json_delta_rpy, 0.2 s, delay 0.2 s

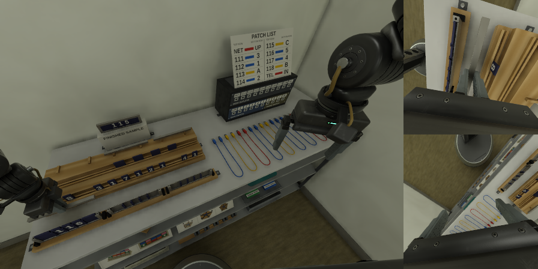R 349 -263 406, 0 0 -100, 30 95 0, 110. L 363 494 104, 0 0 -100, 94 34 0, 12. Camera 129 -5 709, 68 -4 -73, -6 -100 0

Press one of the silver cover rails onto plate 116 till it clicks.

{"left": {"position": {"x": -9.4, "y": -3.3, "z": -7.1}, "grip": 0.00}}
